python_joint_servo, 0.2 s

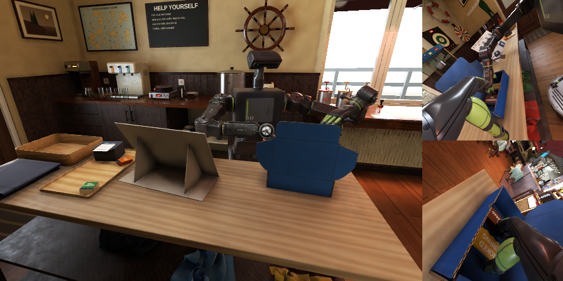R joints 79 20 -85 96 64 -55 2, 502 59 24, 25 -7 -96, 30 96 1, 67, tips 15 6 125, 22 87 126, 4 89 125, -13 88 122, -28 90 109. L joints 50 68 -20 107 118 -88 -37, 393 271 190, 5 -20 -98, -24 95 -20, 96, tips 15 12 123, 21 -106 124, 4 -107 125, -13 -107 121, -28 -104 102. Torso joints 323. Base. Camera 1341 -267 518, -93 -1 -36, -1 100 -1
right.servo_j([1.383, 0.356, -1.478, 1.676, 1.111, -0.965, 0.034])
right.gripper.move(0.067)
right.move_thumb(0.015, 0.006, 0.125)
right.move_index(0.022, 0.087, 0.126)
right.move_middle(0.004, 0.089, 0.125)
right.move_ring(-0.013, 0.088, 0.122)
right.move_little(-0.028, 0.090, 0.109)
left.servo_j([0.881, 1.179, -0.348, 1.867, 2.058, -1.528, -0.648])
left.gripper.move(0.096)
left.move_thumb(0.015, 0.012, 0.123)
left.move_index(0.021, -0.106, 0.124)
left.move_middle(0.004, -0.107, 0.125)
left.move_ring(-0.013, -0.107, 0.121)
left.move_little(-0.028, -0.104, 0.102)
torso.move(0.323)
base.move(0.000, 0.000, 0.000)

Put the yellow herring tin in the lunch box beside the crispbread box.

right.servo_j([1.384, 0.350, -1.482, 1.669, 1.119, -0.973, 0.029])
right.gripper.move(0.068)
right.move_thumb(0.015, 0.005, 0.125)
right.move_index(0.021, 0.088, 0.126)
right.move_middle(0.004, 0.092, 0.125)
right.move_ring(-0.012, 0.088, 0.122)
left.move_thumb(0.015, 0.013, 0.123)
